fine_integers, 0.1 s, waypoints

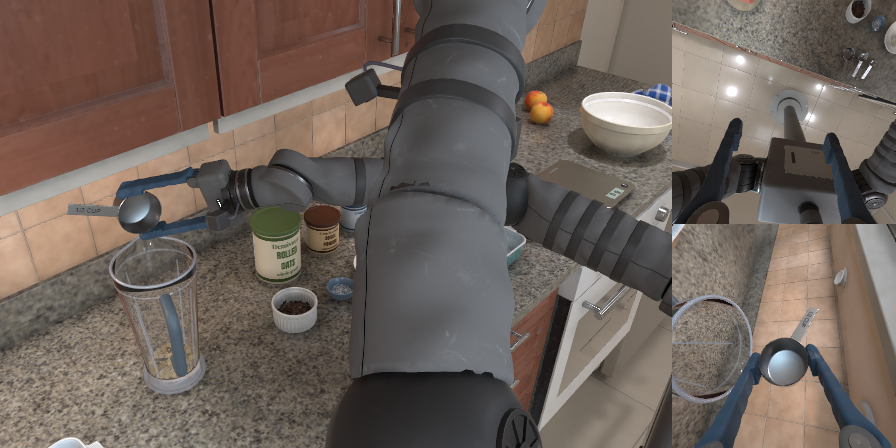R 862 86 1235, 81 53 -24, 16 20 97, 66. L 315 129 1407, 0 0 -100, 0 -100 0, 124. Camera 114 583 1767, 49 -67 -55, -81 -59 0
86230,8558,123530,9099,18689,13927,6646,31503,12906,140743,31394,21,2,12400

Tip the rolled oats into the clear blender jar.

85799,5761,124530,11769,17850,14699,5301,31498,12882,140747,31397,19,3,12400
